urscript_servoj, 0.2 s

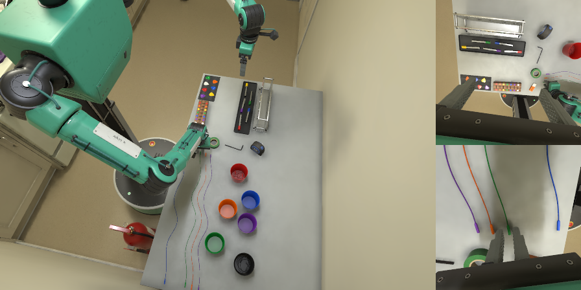R joints 56 9 -117 80 56 -57 -13, 414 7 26, 0 0 -100, -97 -22 0, 16. L joints 76 54 -78 109 82 -93 54, 556 273 428, 0 0 -100, 0 -100 0, 110. Torso joints 918. Camera 656 -499 1182, -13 44 -89, 96 28 0
servoj([0.9727, 0.1644, -2.0450, 1.4039, 0.9696, -0.9948, -0.2234]) # right
rq_move(218) # right
servoj([1.3300, 0.9354, -1.3678, 1.8990, 1.4328, -1.6177, 0.9446]) # left
rq_move(0) # left
set_torso([0.918])

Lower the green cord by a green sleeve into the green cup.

servoj([0.9517, 0.1564, -2.0476, 1.3655, 0.9633, -0.9750, -0.2383]) # right
